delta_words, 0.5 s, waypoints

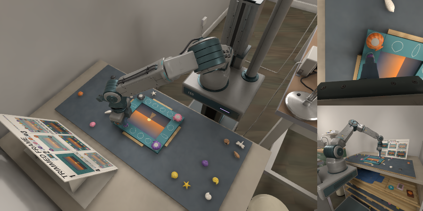R -189 802 478, 0 100 -1, 30 1 96, 0. Base. Camera 864, -3 82 58, 100 4 0

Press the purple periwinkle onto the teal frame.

R down 2 tipaway 0 B500500500
